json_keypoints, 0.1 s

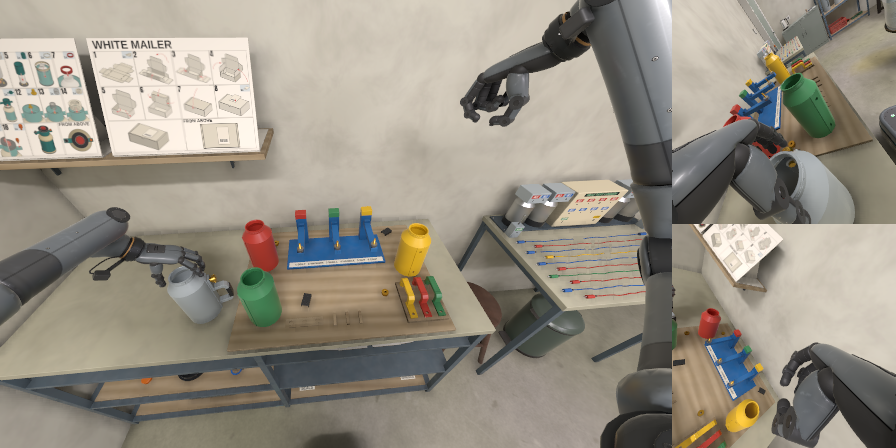R 587 -345 642, 0 -1 -100, 91 41 -1, 7, tips 17 30 107, 25 63 109, 6 44 75, -13 40 66. L 593 428 210, -1 -1 -100, -36 93 -1, 89, tips 17 5 124, 28 -99 125, 6 -102 125, -17 -99 121. Base. Head -5 41. Camera 134 -7 794, 75 -6 -66, -9 -100 0
{"right": {"points": [587.0, -344.4, 762.1, 574.4, -350.8, 642.2, 599.0, -339.6, 642.0], "thumb": [17.1, 29.7, 107.4], "index": [25.4, 63.0, 109.1], "middle": [5.6, 43.5, 74.6], "ring": [-13.1, 40.3, 66.3]}, "left": {"points": [594.4, 429.3, 330.0, 574.0, 479.0, 209.7, 612.9, 377.1, 210.4], "thumb": [16.8, 5.5, 123.6], "index": [28.3, -98.6, 124.8], "middle": [5.6, -101.5, 124.6], "ring": [-17.2, -98.6, 121.3]}, "base": [0.0, 0.0, 0.000], "head": [-0.086, 0.721]}

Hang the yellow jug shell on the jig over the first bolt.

{"right": {"points": [587.0, -344.5, 762.1, 574.4, -350.9, 642.2, 598.9, -339.8, 642.1], "thumb": [17.8, 29.2, 107.6], "index": [25.7, 63.6, 109.2], "middle": [5.6, 43.7, 74.3], "ring": [-13.3, 40.2, 65.8]}, "left": {"points": [594.7, 429.3, 335.8, 574.4, 478.4, 215.5, 612.9, 377.7, 216.2], "thumb": [16.8, 5.6, 123.3], "index": [28.3, -99.3, 124.1], "middle": [5.6, -98.5, 124.6], "ring": [-17.0, -99.3, 121.2]}, "head": [-0.085, 0.721]}
